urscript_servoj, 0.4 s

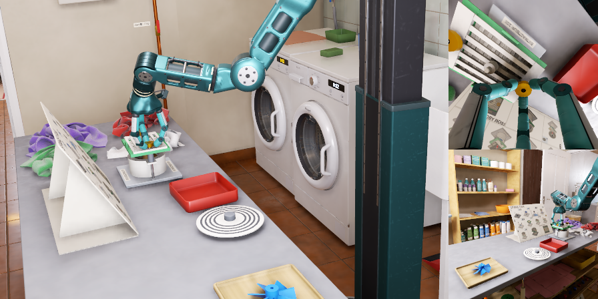R joints 13 28 76 -35 -84 -121, 540 -173 945, 0 0 -100, -25 97 0, 24, tips 0 -20 152, 18 10 152, -18 10 152. Torso joints 797. Base. Camera 624 1483 1514, -17 -92 -35, -98 20 -7
servoj([0.2322, 0.4894, 1.3270, -0.6062, -1.4657, -2.1053])
rq_move(214)
set_thumb([0.000, -0.020, 0.152])
set_index([0.018, 0.010, 0.152])
set_middle([-0.018, 0.010, 0.152])
set_torso([0.797])
set_base([0.000, 0.000, 0.0000])

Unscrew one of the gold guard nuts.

servoj([0.3260, 0.3846, 1.5007, -0.1668, -1.2004, -2.8946])
rq_move(239)
set_thumb([0.000, -0.017, 0.150])
set_index([0.013, 0.008, 0.150])
set_middle([-0.014, 0.008, 0.150])
set_base([0.000, 0.000, -0.0001])
